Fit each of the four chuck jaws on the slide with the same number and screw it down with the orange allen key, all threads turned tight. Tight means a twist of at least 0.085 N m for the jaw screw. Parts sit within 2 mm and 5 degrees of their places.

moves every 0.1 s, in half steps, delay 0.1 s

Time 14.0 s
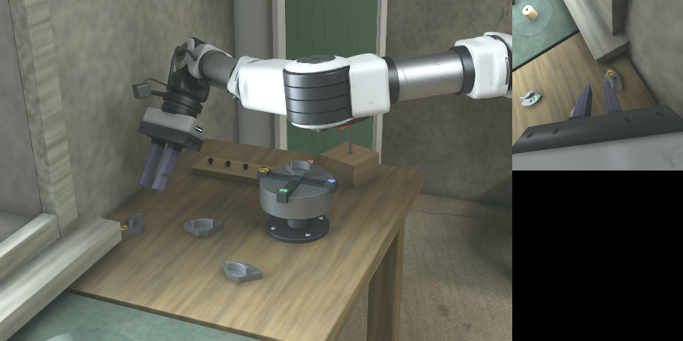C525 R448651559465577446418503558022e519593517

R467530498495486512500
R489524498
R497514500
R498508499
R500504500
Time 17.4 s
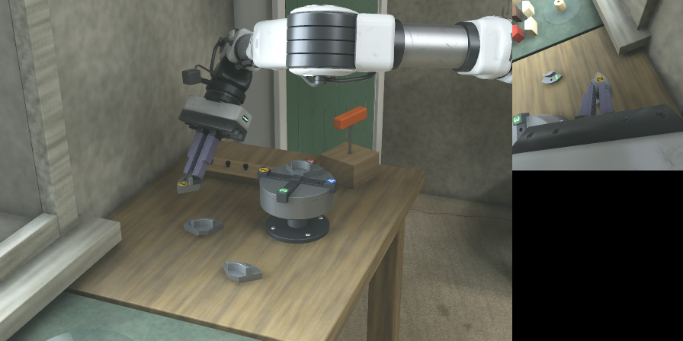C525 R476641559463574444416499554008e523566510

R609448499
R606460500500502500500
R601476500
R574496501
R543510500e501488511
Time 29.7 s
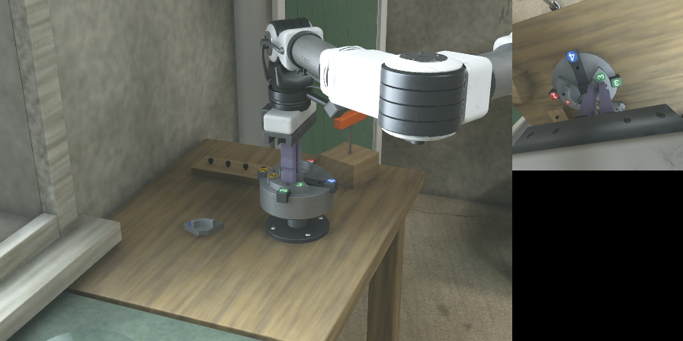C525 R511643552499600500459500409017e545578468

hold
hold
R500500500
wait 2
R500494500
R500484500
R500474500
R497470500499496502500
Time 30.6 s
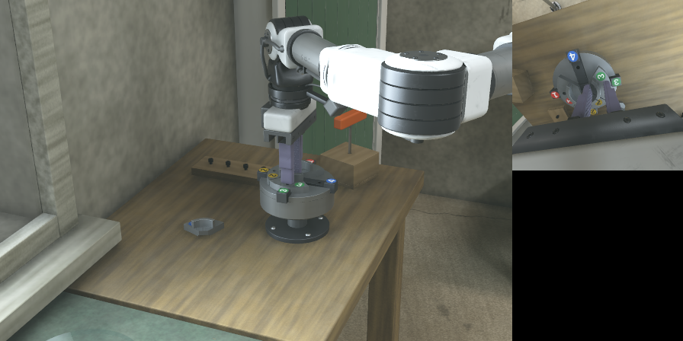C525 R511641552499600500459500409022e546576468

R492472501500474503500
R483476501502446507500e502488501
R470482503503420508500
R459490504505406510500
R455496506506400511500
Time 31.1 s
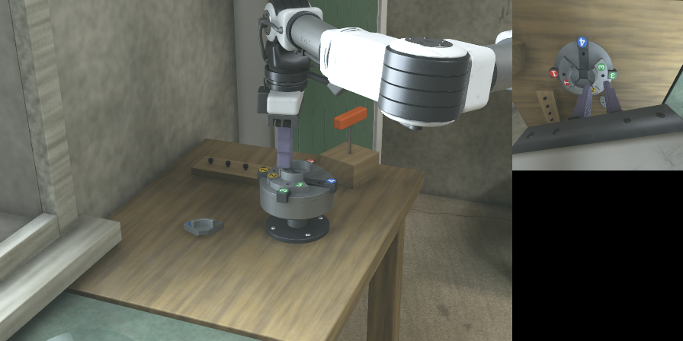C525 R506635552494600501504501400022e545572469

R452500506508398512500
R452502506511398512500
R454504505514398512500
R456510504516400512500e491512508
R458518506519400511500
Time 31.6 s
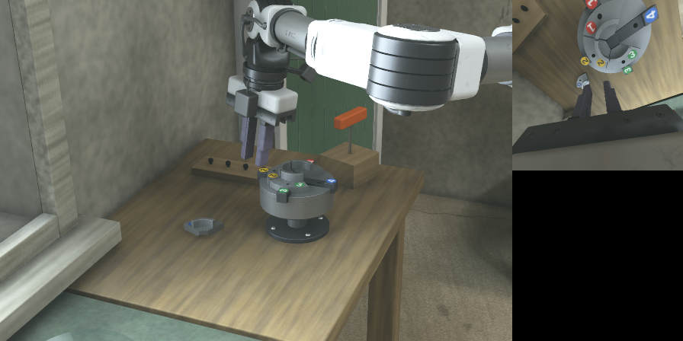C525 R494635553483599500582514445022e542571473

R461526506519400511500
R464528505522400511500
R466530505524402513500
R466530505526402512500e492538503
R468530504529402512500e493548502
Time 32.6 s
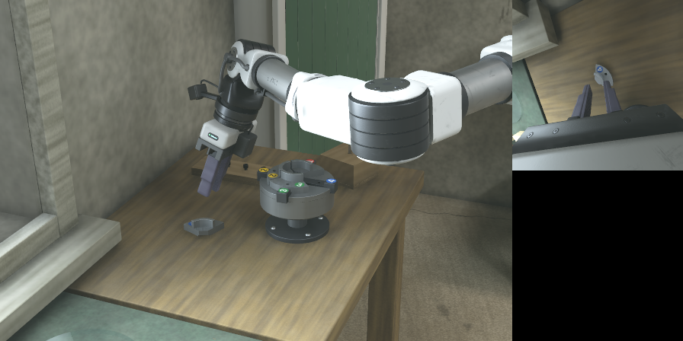C525 R475651555463593500525510596022e538592476

R489526504518454507500
R497524500506482502500
R498516499502496501500
R500508500
hold
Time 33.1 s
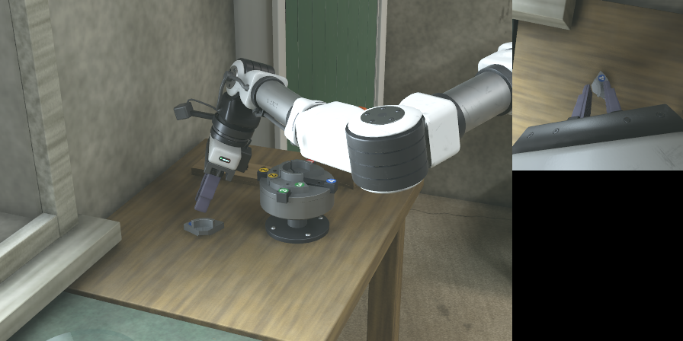C525 R472656556460591499497500600022e538598477

hold
hold
R500514500
R500530500
R501534498
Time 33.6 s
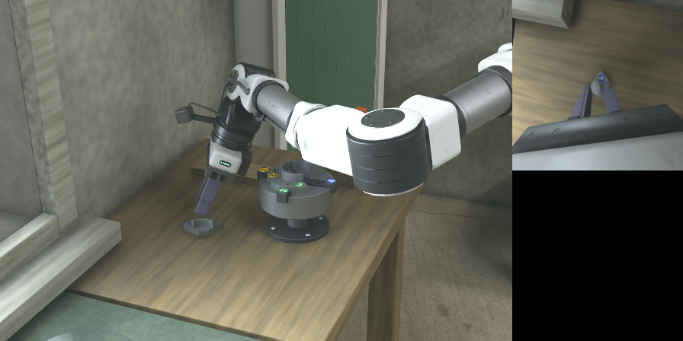C525 R473660556460592499497500600022e538600477

R500528497
R500520500
R499512502
hold
hold
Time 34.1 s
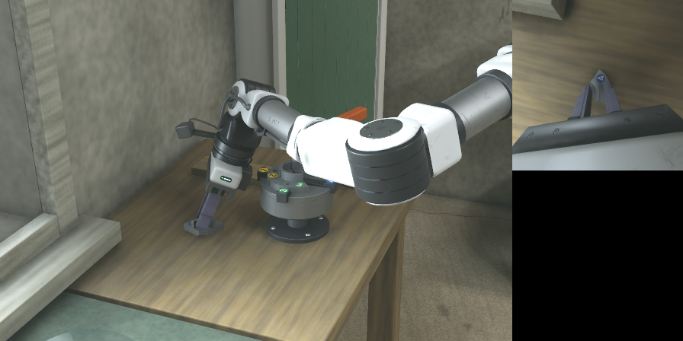C525 R472664556460591499497500600022e539602477

R501500498500500500478
hold
hold
hold
hold
hold
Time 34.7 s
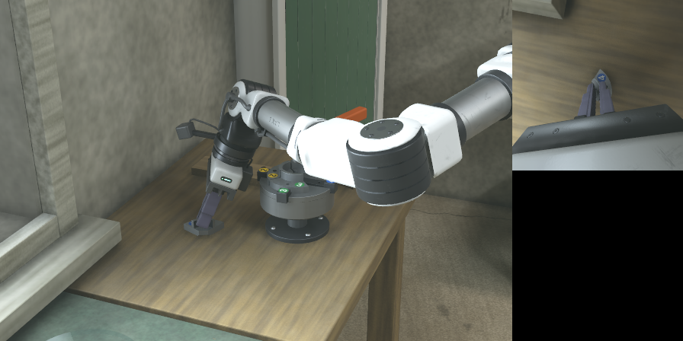C525 R473665556460591499497500600009e539602477

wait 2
R500490500
R500478500498504499500
R504458501494526492500
R514440502492552485500
R528422501490572481500
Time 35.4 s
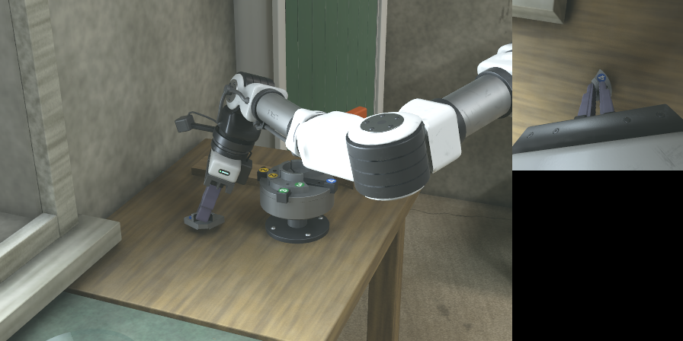C525 R473658556463593501510503599008e539595475

R541414501490586481500e511448481
R550412501493592483500
R555416500499592486500
R567430500503590487500
R581448499508590491500
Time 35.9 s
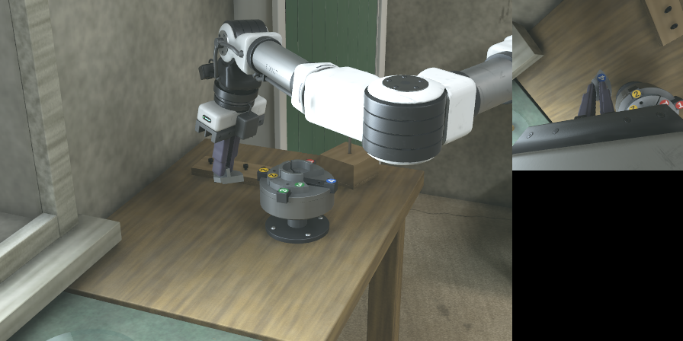C525 R486636556485597517579502562008e544584469

R593468496512590495500
R602482496517592496500e537542466
R603492497520592499500e539558470
R598502497521584500500
R572510499517560502500
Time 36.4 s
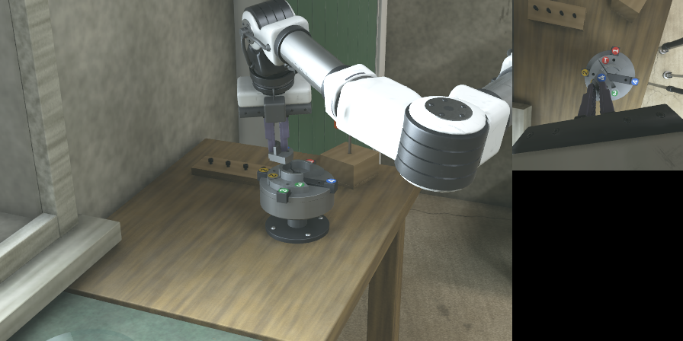C525 R511630556508594532598498483008e554594461

R544520498513536501500
R520516499506516500500
R506514500
R500508500
R500504500500500500500
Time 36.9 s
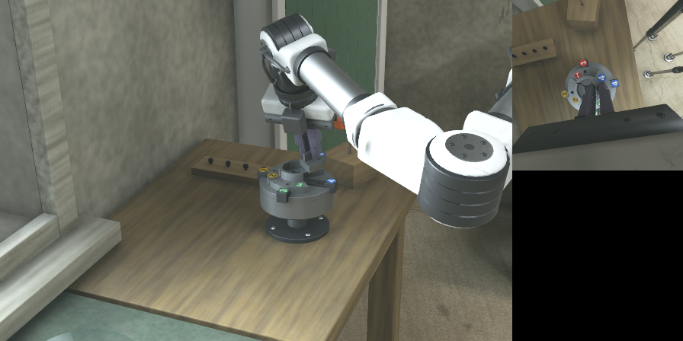C525 R519634555516592536592500460008e557600460

hold
hold
R500500500
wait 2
R500504500
R501508498
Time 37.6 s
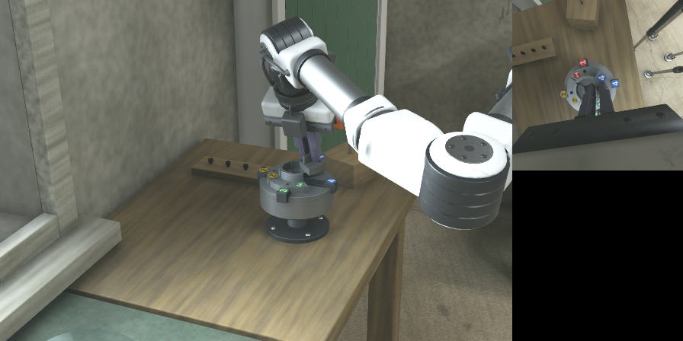C525 R519635555516592536592500460008e557600459

R501510498
R502510501
R502510501
R500510500
R500510500
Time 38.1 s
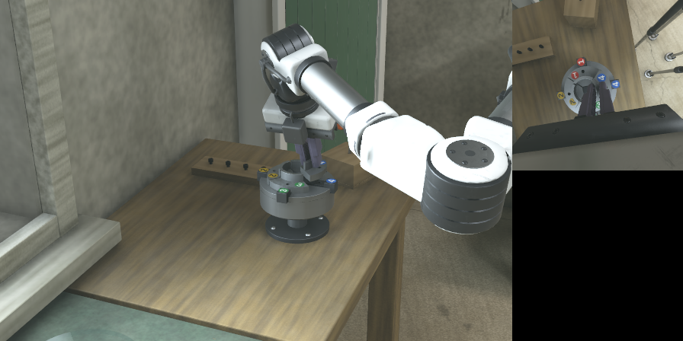C525 R520638555516592536592500460008e558602459

R500510500
R500510500
R500512500
R501512498
R501510498
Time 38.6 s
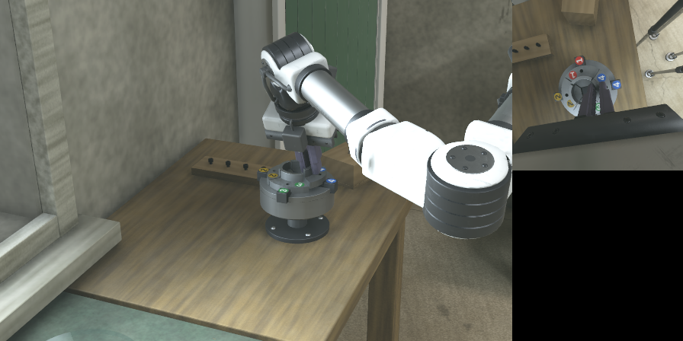C525 R520641555516592536592500460008e559604459

R500506500
hold
R500500500
hold
hold
R500502500500500500514
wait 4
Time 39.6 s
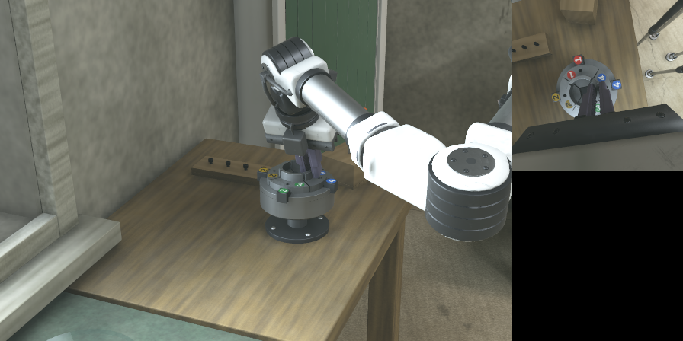C525 R520642555516592536592500460018e559604459

hold
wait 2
R500494500
R500486500
R500476500
R499470502
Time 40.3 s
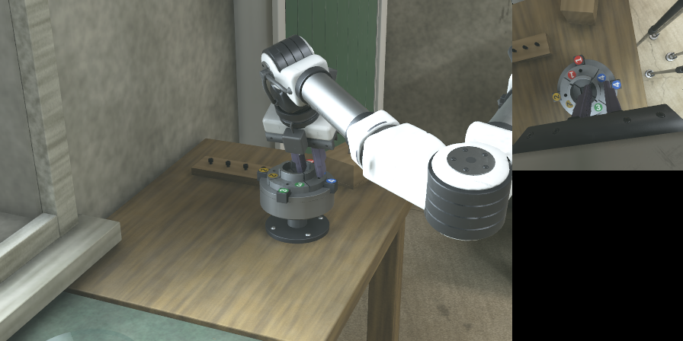C525 R520640555516592536592500460022e558603459

R496470507499500502500
R492476522495500503500
R481488552488500505500
R468498583483500507500
R462514599481500510500
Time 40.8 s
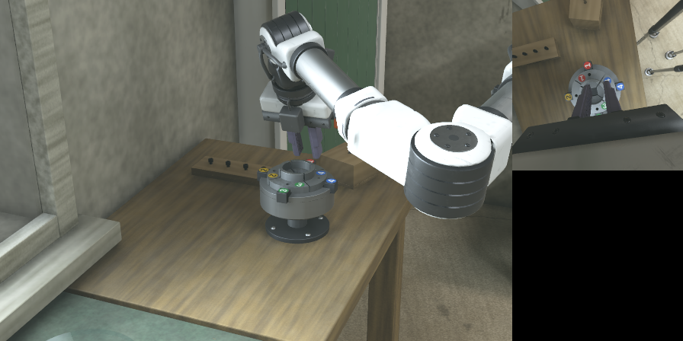C525 R516635563513594530592500460022e545595468

R460526603480500511500
R462540602480500511500
R462552599480500511500
R461562596480500511500
R464564590481500510500e455508622
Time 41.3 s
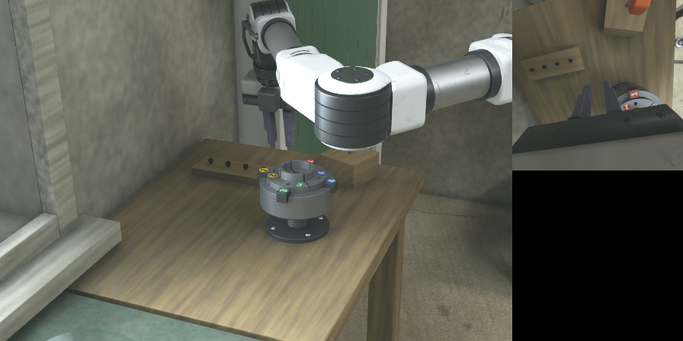C525 R506644591505599512591500460022e524588500

R471558573484500510500e470514601
R479552551488500508500
R488538526493500505500
R496524510
R499512502
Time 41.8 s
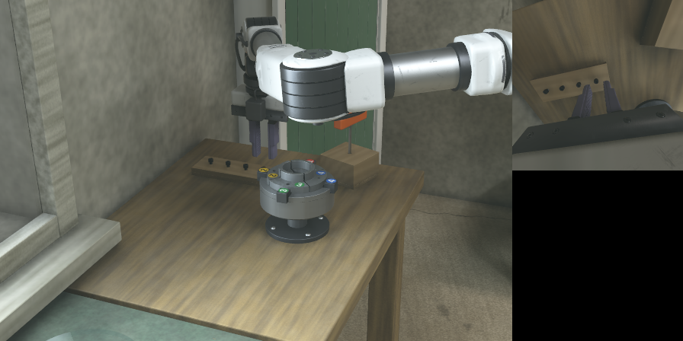C525 R500657605499600500591501460022e519592517

R500508500
hold
hold
hold
R500510500
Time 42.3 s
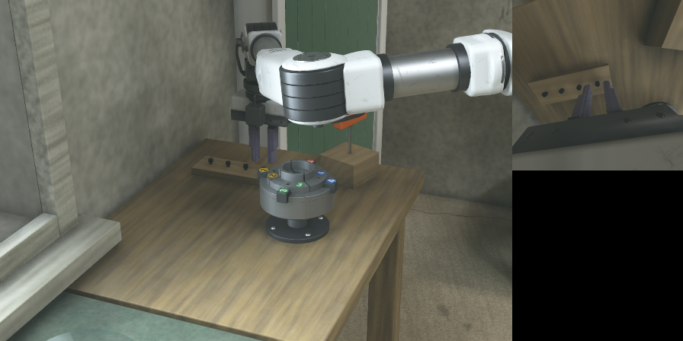C525 R500659605499600500591501460022e519592517

R500520503
R500522503
R500518503
R500512500
R500508500
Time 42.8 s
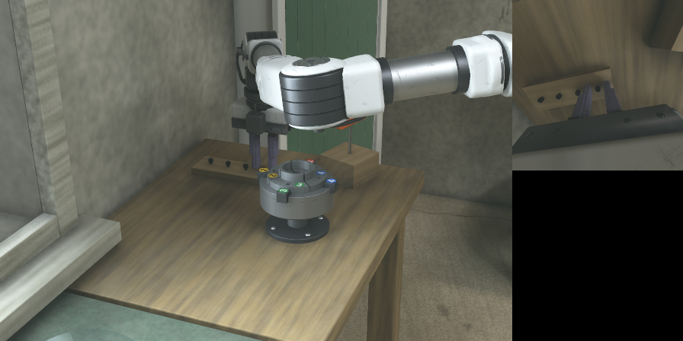C525 R500663606499600500591501460022e519594518

hold
hold
R500500500501500498478
hold
hold
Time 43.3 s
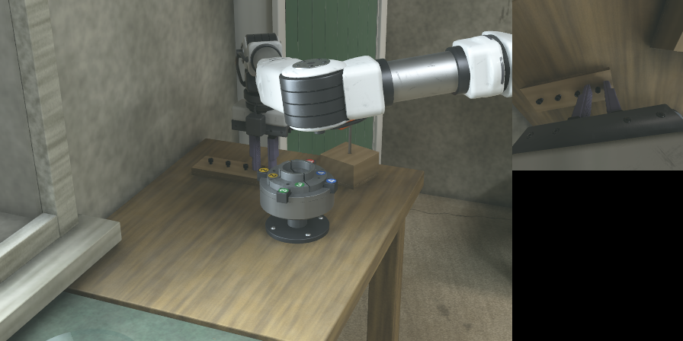C525 R500664606500600501591501460022e519595518

hold
hold
hold
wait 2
R500494500
R500488500
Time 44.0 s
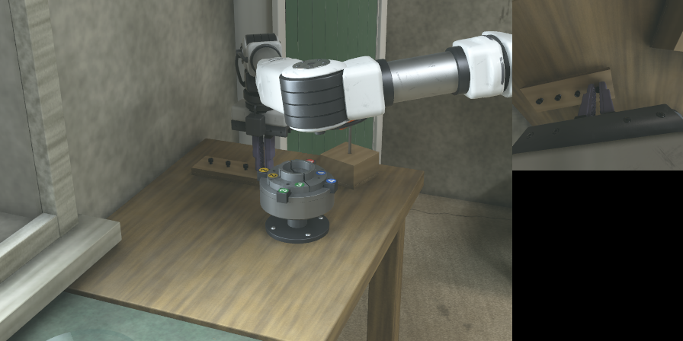C525 R500663606500600501591501460008e519595518

R500480500
R501472498
R504462490
R510454477
R519446453
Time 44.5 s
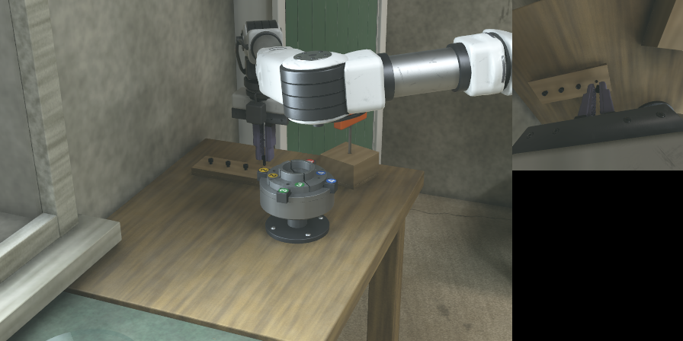C525 R501655604499600501591501460008e519590515

R531438431
R538436417
R541438411e531472416
R542440409e539474409
R542446412e544474413
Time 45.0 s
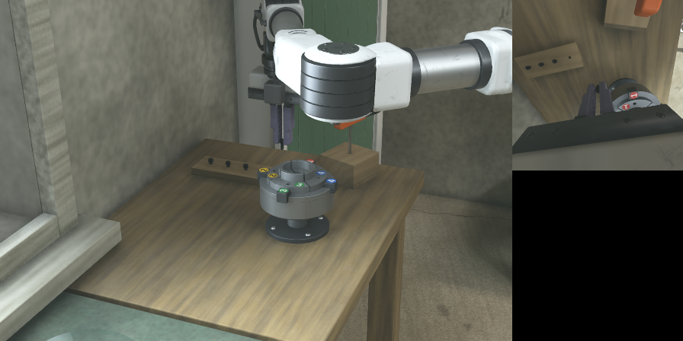C525 R511638582499600501591502460008e527582493

R536460422e542482428
R528478437e536494444
R518498458
R510512479
R504518493
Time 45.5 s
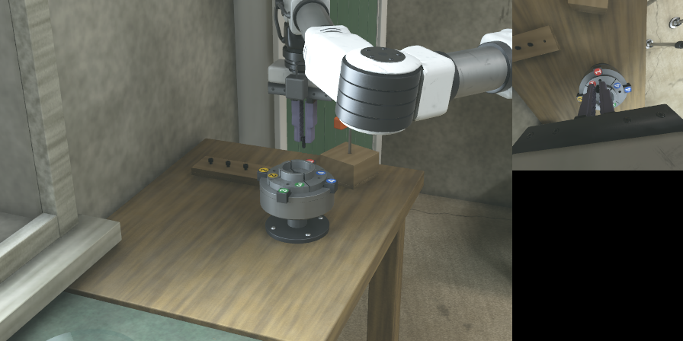C525 R518634568499600501591501459008e535580479

R501516498
R501510498
R500506500
hold
hold
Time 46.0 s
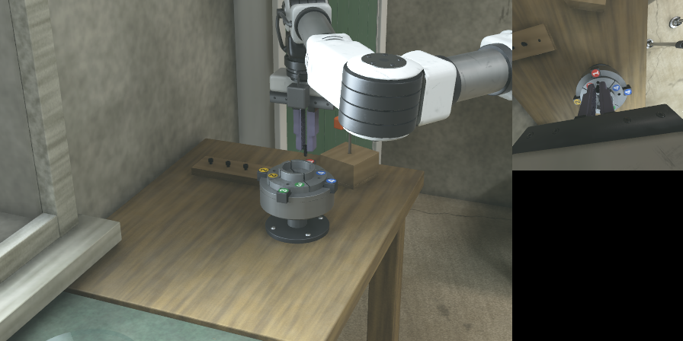C525 R518636568499600501591501459008e536582479

hold
R500502500
R500506497
R500510497
R501512498
R500512500
R500512500
